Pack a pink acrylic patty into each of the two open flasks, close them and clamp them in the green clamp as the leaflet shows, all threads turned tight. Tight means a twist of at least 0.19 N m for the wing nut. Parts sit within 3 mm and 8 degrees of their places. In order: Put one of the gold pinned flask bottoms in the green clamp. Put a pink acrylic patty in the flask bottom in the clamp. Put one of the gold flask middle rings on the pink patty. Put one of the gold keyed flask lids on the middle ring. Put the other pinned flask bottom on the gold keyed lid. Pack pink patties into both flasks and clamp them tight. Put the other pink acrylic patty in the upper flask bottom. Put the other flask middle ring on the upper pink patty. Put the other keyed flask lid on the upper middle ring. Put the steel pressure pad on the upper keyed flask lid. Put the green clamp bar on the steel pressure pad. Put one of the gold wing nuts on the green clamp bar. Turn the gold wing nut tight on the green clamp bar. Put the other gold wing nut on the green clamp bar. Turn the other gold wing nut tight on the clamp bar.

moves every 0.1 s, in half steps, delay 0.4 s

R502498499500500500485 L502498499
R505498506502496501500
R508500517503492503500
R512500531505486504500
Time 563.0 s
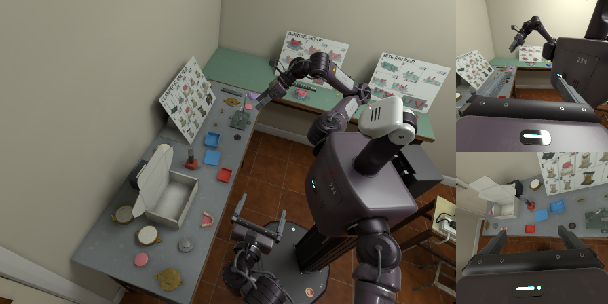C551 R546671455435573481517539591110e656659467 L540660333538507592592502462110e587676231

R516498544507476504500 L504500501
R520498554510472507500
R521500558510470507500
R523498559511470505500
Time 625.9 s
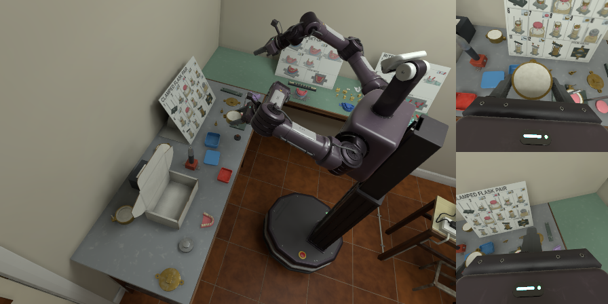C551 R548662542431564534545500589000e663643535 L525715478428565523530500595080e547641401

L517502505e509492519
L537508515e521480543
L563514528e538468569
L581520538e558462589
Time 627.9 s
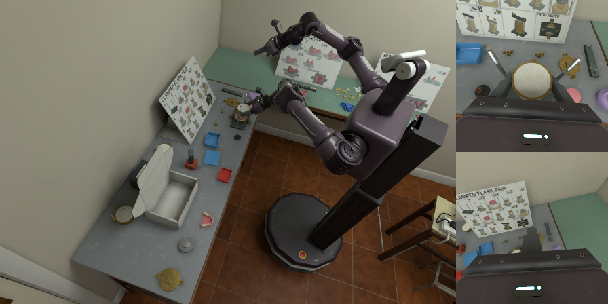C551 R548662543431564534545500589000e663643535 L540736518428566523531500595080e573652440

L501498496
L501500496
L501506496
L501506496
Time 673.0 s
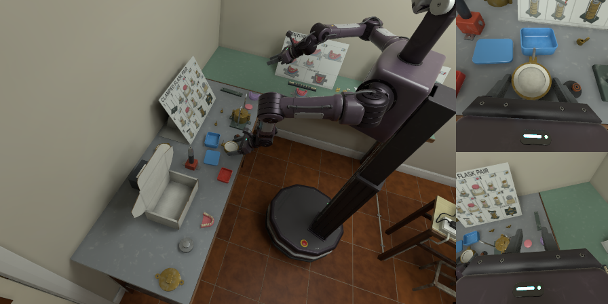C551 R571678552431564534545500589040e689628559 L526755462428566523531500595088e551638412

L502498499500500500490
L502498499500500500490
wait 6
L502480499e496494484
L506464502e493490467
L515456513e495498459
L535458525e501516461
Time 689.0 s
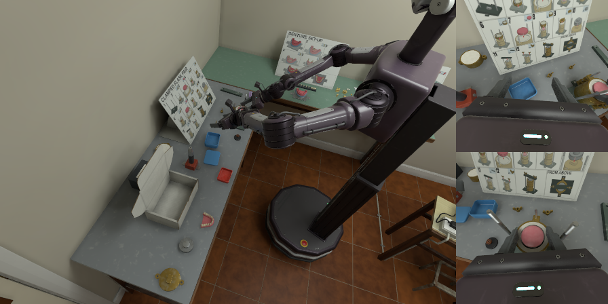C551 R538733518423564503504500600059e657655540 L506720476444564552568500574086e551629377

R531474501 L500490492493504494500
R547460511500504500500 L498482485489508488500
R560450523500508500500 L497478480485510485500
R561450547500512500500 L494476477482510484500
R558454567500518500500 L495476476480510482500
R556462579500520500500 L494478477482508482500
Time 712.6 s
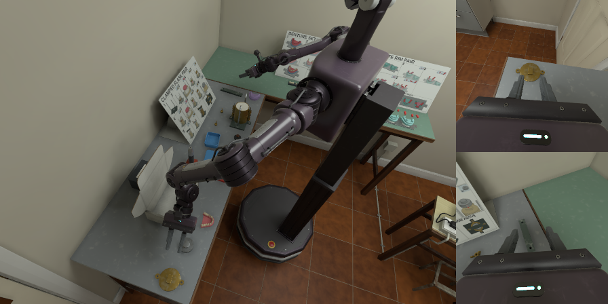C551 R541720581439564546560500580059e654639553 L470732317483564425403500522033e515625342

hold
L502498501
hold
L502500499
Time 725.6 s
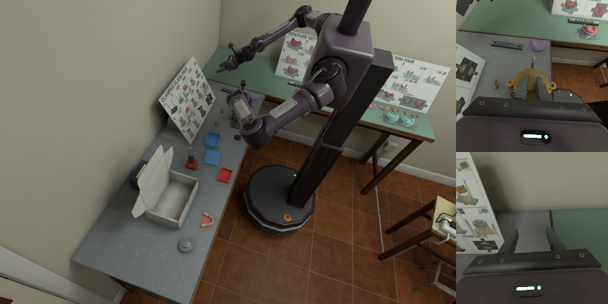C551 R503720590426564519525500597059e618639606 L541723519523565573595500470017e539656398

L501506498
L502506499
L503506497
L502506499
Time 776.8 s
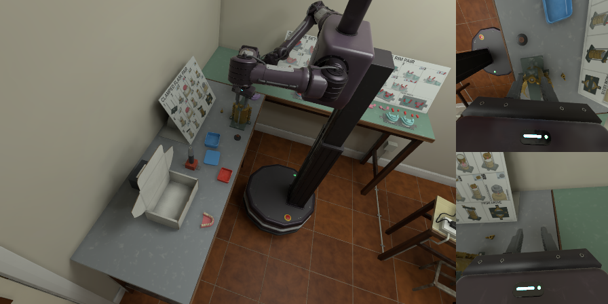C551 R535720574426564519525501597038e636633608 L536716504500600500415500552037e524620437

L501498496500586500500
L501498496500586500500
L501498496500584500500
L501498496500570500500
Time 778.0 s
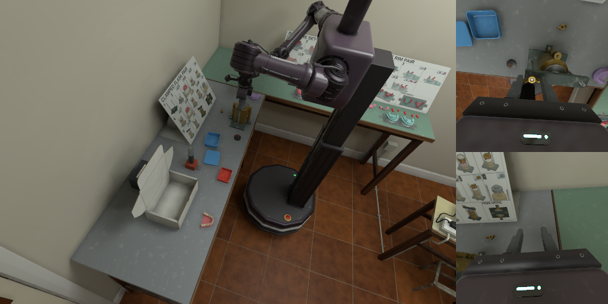C551 R535720574426564519525500597038e636633608 L536717504500600500531500595037e525609441

L501498498502500501515
hold
hold
hold
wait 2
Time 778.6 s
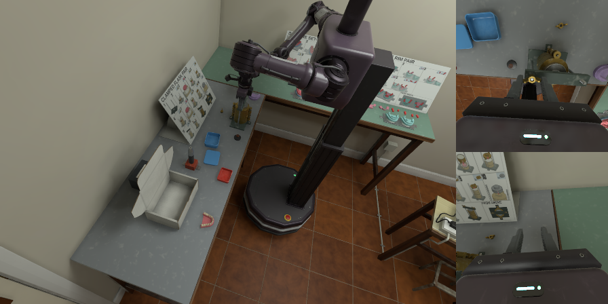C551 R535720574426564519525501597038e636633608 L536717504500600500531500595037e525609441

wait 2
L502498499500476500500
L501498498500452500500
L501500496500442500500
L501500496500446500500
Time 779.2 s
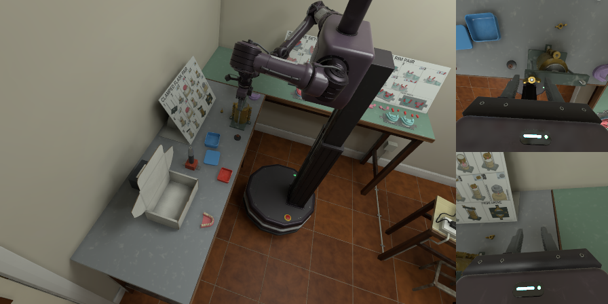C551 R535720574426564519525500597038e636633608 L536716504500600500531500595052e525609440

L501500496500468500500
L504500495500490500500
hold
hold
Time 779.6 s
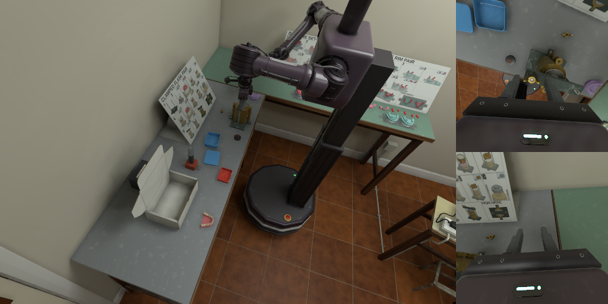C551 R535720574426564519525501597038e636633608 L536716504500600500502500600052e525612439

L501500498500500500460
L501500498500500500460
L501498498500500500460
hold
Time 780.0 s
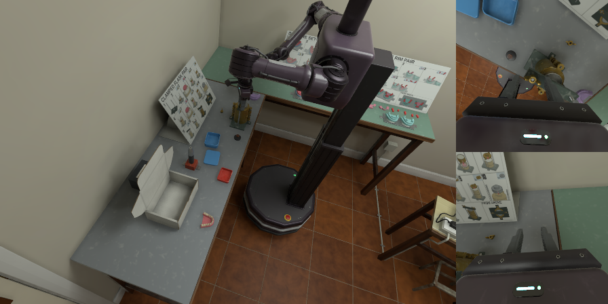C551 R535720574426564519525501597038e636633608 L536717504500600500488500599052e524614438

L501498496500500500460
L503500497500500500462
L503500497500504500500
L503500497500518500500e502488507
L503500497500534500500
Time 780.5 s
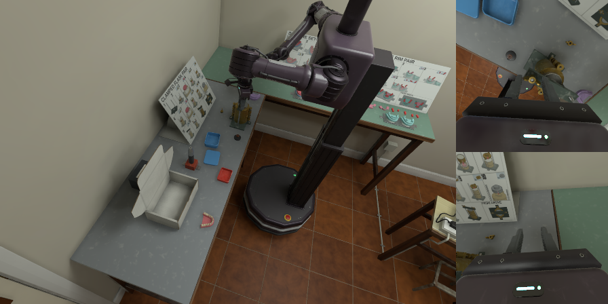C551 R535720574426564519525500597038e636633608 L536717504500600500488500599038e524614439

L503500497500542500500
L503500497500540500500
L501498496500526500500
hold
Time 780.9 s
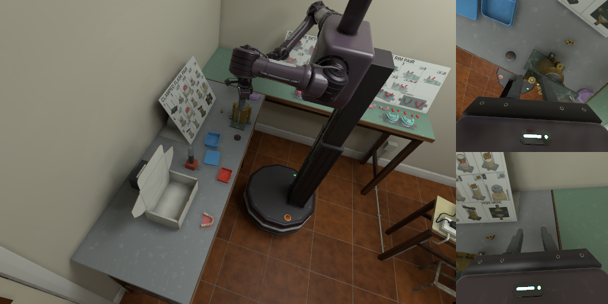C551 R535720574426564519525500597038e636634608 L536717504500600500496500600037e525612439

hold
L501498496500502500515
hold
hold
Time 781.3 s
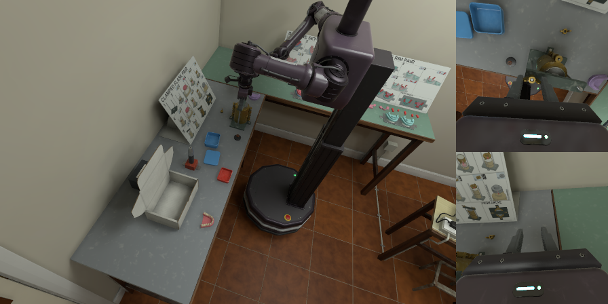C551 R535720574426564519525500597038e636634608 L536717504500600500518500598037e525610440

hold
hold
hold
hold
hold
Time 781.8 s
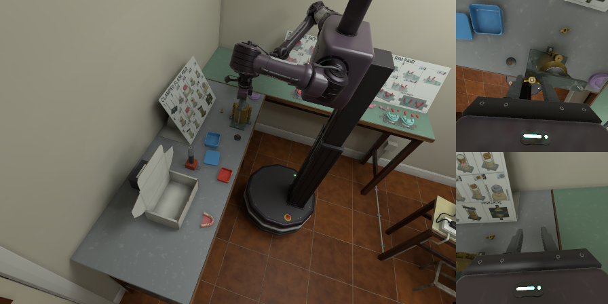C551 R535720574426564519525500597038e636634608 L536717504500600500519500598052e525610440

hold
R498502493502494501496 L503482497
R495504488502488501500 L501462498501500502500
R491508481500478500500 L488444497503502505500
R488512476499470502500 L472434496504504509500
R485516473498466501500 L445436495506506516500
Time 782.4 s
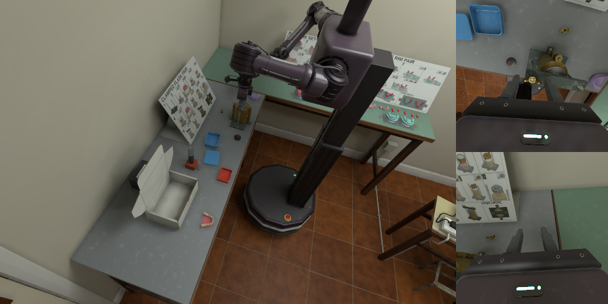C551 R535720574425564518524500597038e636634608 L536716504500600500519500598052e525610440

R485518473498466501500 L423444494508508523500
R483514472499466502500 L410448493509510527500e509462469
R485516473499464502500 L404448493510512530500e509464467
R487516473499464502500 L404448493512512531500e510472465
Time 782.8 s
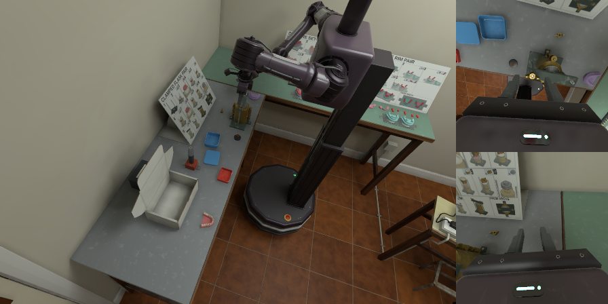C551 R532722570423563504506500600034e635634608 L531704504495600502521499598052e526601434

R489516474499464502500 L408448494510512530500
R487514473499464502500 L408444494510512530500
R487514473499466502500 L406444494512510531500
R487516471499466502500 L406446494512510531500
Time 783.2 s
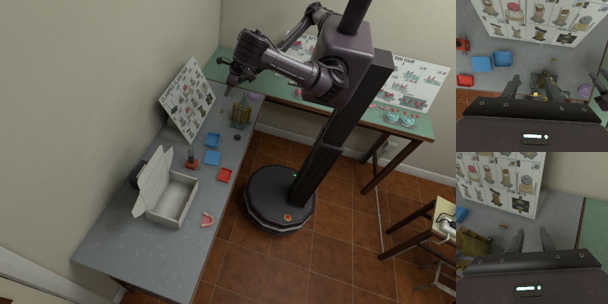C551 R528727565424563483479501598034e631635608 L511692503475596511530497595052e528594426

R489516472499464502500 L407446492510512530500
R489516474498464501500 L409446492510512530500e508492471
R488516476498466501500 L410444495513510529500
R491516474499466502500 L420448496511510526500
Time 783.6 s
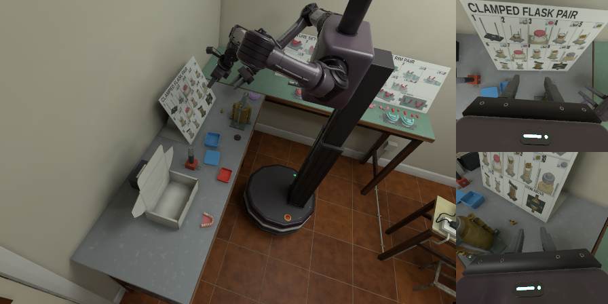C551 R525730560429561465457501590034e627637607 L492682503458588521538496593052e529591420

R491516474501464502500 L431456493508508523500
R489518474499464502500 L452468494505506518500
R489522472499466502500 L470478496505504512500
R488528469500470500500 L488490499
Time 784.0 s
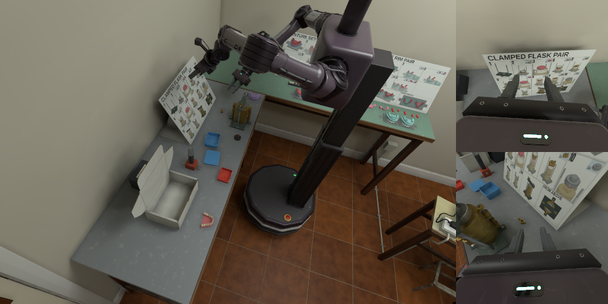C551 R522734554442560444432501573034e616640605 L469668503440573533547498588052e531590411

R488532469500474500500 L499496498
R491528474499484502500
R495524480500492500500
R499512489
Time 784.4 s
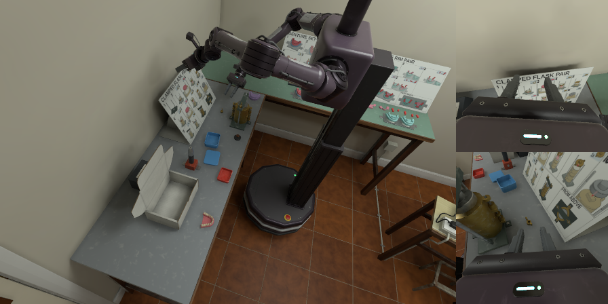C551 R519739549456559432416500554034e607642601 L459663502434565538551500586052e532591409

hold
hold
hold
hold
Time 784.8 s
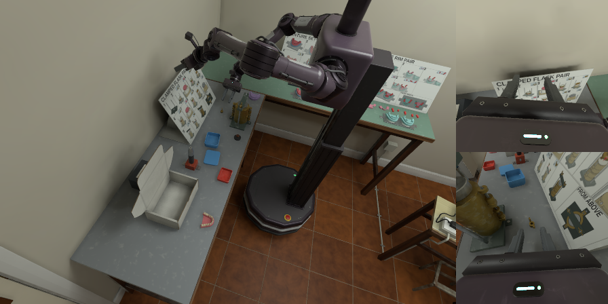C551 R517745544466558426409501542034e597647595 L459662502434564539551500586052e532591409

hold
hold
L502498499
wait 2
R496508484
R490520470
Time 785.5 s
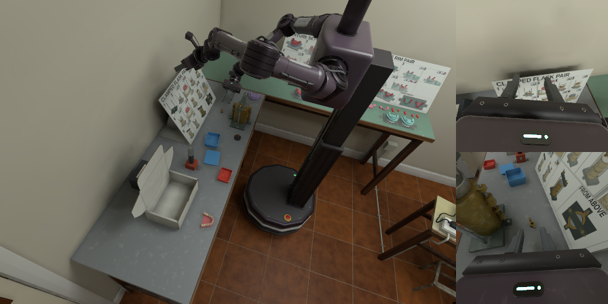C551 R517746543466559426409501542034e597647595 L459662502434564539551500586052e532591409

R485530458502498501500 L502500499
R484532456
R486528463
R491518474
R496508486
hold
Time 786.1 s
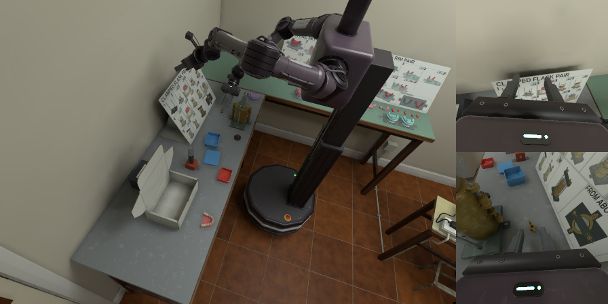C551 R514751537467559426409500541034e592653589 L459663502434564539551500586052e531591409

hold
R502498499499500502466
hold
R502498499500500500500
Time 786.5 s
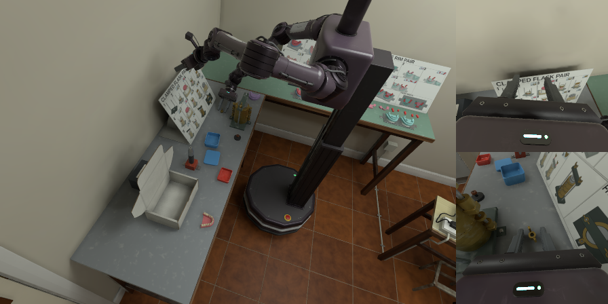C551 R511755532467559427409500542034e590655586 L459663502434564539551500586052e532591409

hold
L502498499
hold
hold
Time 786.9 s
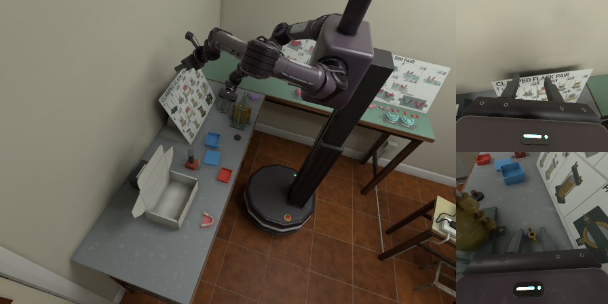C551 R511755532466559426409500542034e590655586 L459662502434564539551500586052e532591409

hold
R502480499
R502460499
R507438498500502500500
R513420491500504500500
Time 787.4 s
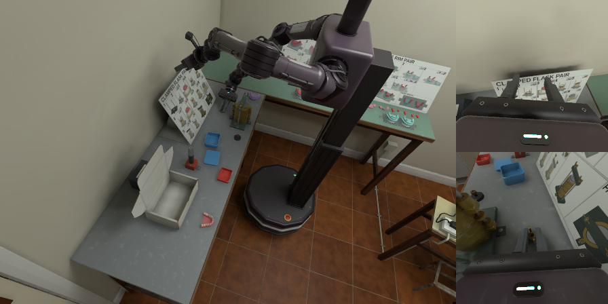C551 R511755532466559426409500542014e590655586 L459662502434564539551500586052e532591409

R514406487500506500500e521440542
R517404486500506500500e523444536
R519402485500506500500
R520404483498506499500
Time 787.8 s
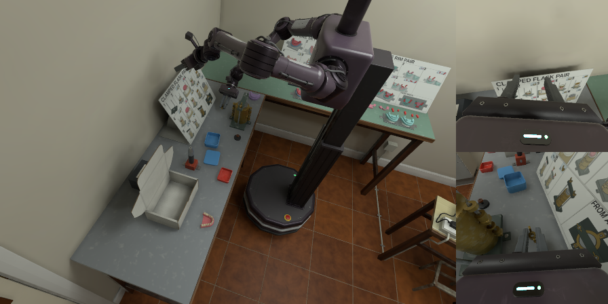C551 R512742531465559427410500543014e594647593 L459663502434564539551500586052e532591409

R530410475498506499500
R542420464500506500500
R556440451500506500500
R566462444500506500500
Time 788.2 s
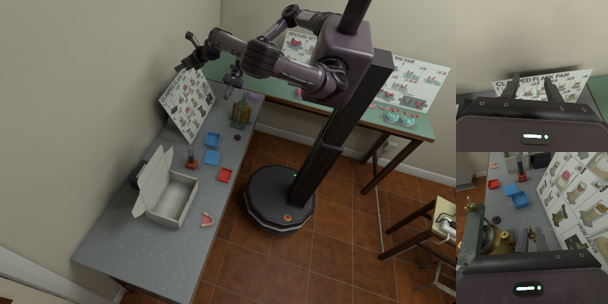C551 R516721528461559429412500548014e602635602 L459662502434564539551500586052e531591409

R569480443500506500500
R565492446500506500500
R550506458498504499500
R533518472498502499500e494508498
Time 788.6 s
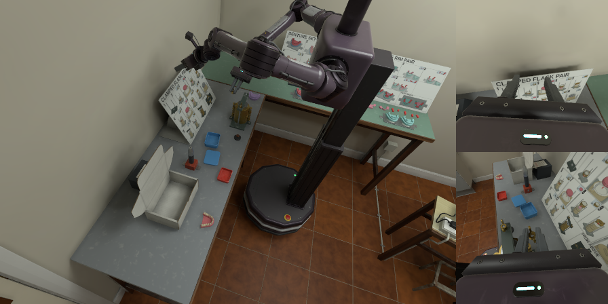C551 R525708520458559431415500552014e610631605 L459662502434564539551500586052e531591409

R519526485
R508524494
R502516499
hold
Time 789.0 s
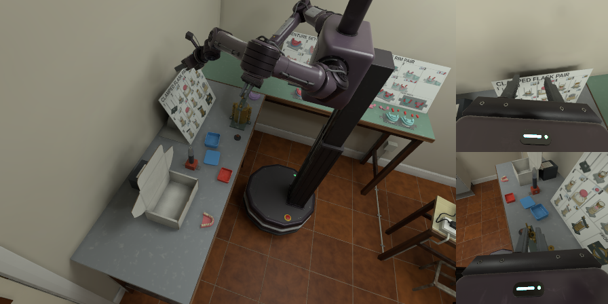C551 R538709509455559433417500555014e614633606 L459662502434564539551500586052e531591409

hold
hold
R501498496
R498498493
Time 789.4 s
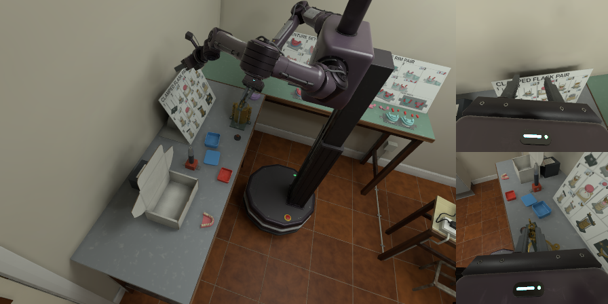C551 R539712508455559432417500555014e613634606 L459662502434564539551500586052e531591409

R496500491
R496500491
R496498491
R493498490
R491498489
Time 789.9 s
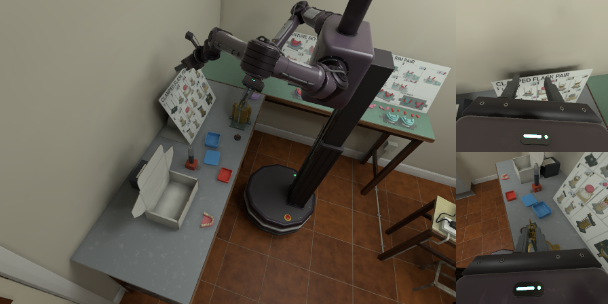C551 R538712507455559432417500555014e612634605 L459662502434564539551500586052e531591409

R487496488
R485496485
R499500496500500500500
R497498497499500502500
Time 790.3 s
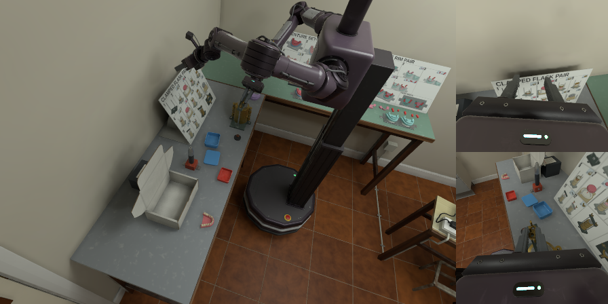C551 R538712506456559433417501555014e611635605 L459662503434564539551500586052e531591409

hold
hold
hold
hold
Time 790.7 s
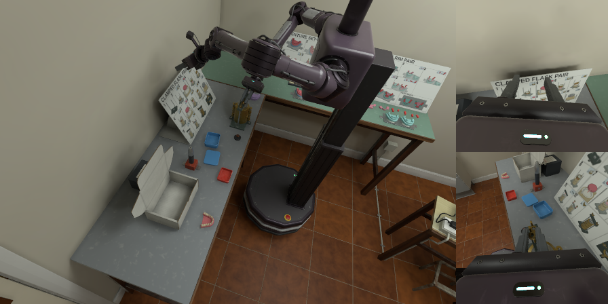C551 R538712506456560433417501555014e610635605 L459662503434564539551500586052e531591409

R497496503499500504500
R502496509
R502496509501502504500
hold
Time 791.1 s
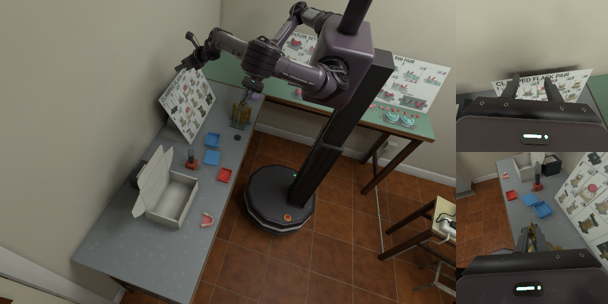C551 R538712506456560433417501555014e610635605 L459662503434564539551500586052e531591409

R502498501500500500500
hold
hold
hold
